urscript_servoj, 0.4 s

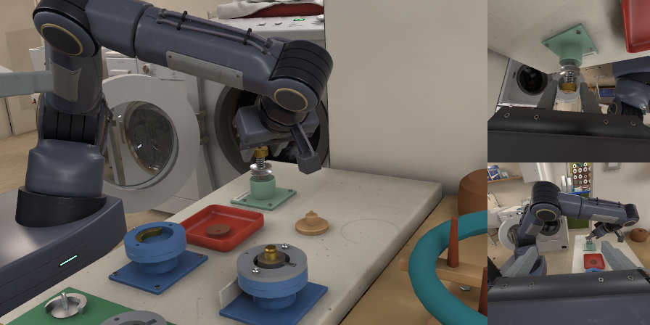R joints 13 15 5 95 55 96 68, 399 -116 274, -18 97 -15, 98 17 -3, 110. L joints -38 66 -70 70 2 104 128, 443 267 84, -63 43 -65, -55 -83 -1, 38. Torso joints 435. Camera 975 -436 368, -60 74 -32, 79 60 -8
servoj([0.2308, 0.2660, 0.0887, 1.6667, 0.9650, 1.6757, 1.1896]) # right
rq_move(0) # right
servoj([-0.6667, 1.1530, -1.2132, 1.2174, 0.0279, 1.8100, 2.2258]) # left
rq_move(167) # left
set_torso([0.435])

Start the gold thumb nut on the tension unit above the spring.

servoj([0.2307, 0.2669, 0.0887, 1.6659, 0.9650, 1.6757, 1.1898]) # right
servoj([-0.6664, 1.1539, -1.2132, 1.2183, 0.0277, 1.8095, 2.2256]) # left
rq_move(248) # left
